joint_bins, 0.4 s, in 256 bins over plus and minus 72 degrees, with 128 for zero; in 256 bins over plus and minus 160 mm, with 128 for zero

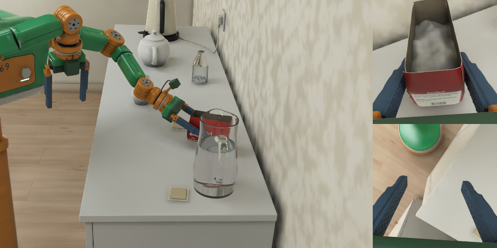R joints 110 -1 -82 74 -60 100 -83, 289 52 233, -21 7 -98, 27 96 1, 80. L joints -14 74 -16 99 -15 -34 -82, 440 451 60, 82 36 -44, 39 -92 -2, 65. Torso joints 834. Camera 1327 -703 797, -57 69 -44, 75 66 4

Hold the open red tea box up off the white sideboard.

108 142 127 118 136 116 141 255 68 134 179 140 102 149 148 202 127
